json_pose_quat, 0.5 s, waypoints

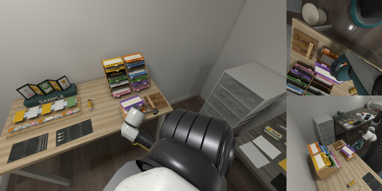R 339 -404 105, 72 -65 -24, -19 14 -97, 0, tips 15 41 124, 24 54 125, 6 53 125, -10 43 56, -22 41 51. Base. Head -55 48. Camera 35 -68 710, 39 -55 -74, -82 -58 0
{"arm": {"position": [0.339, -0.404, 0.105], "rotation": [0.243, -0.328, 0.715, -0.567], "gripper": 0.000, "thumb": [0.015, 0.041, 0.124], "index": [0.024, 0.054, 0.125], "middle": [0.006, 0.053, 0.125], "ring": [-0.010, 0.043, 0.056], "little": [-0.022, 0.041, 0.051]}, "base": [0.000, 0.000, 0.000], "head": [-0.956, 0.836]}

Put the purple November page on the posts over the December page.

{"arm": {"position": [0.337, -0.398, 0.093], "rotation": [0.208, -0.290, 0.720, -0.595], "thumb": [0.015, 0.054, 0.119], "index": [0.022, 0.047, 0.123], "middle": [0.005, 0.045, 0.122], "ring": [-0.010, 0.043, 0.055], "little": [-0.021, 0.041, 0.051]}}
